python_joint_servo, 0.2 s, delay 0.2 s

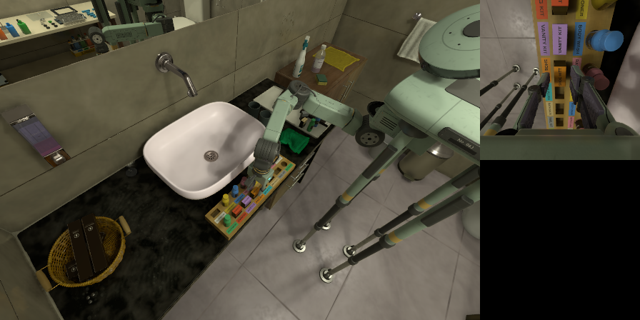R joints -30 103 -89 94 -77 90 22, 342 524 80, 0 0 -100, 98 21 1, 36. Torso joints 617. Base. Camera 38 905 864, 46 -42 -78, -60 -80 7
arm.servo_j([-0.521, 1.801, -1.557, 1.636, -1.346, 1.570, 0.377])
arm.gripper.move(0.036)
torso.move(0.617)
base.move(0.000, 0.000, 0.000)

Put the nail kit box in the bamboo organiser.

arm.servo_j([-0.350, 1.876, -1.444, 1.775, -1.250, 1.630, 0.437])
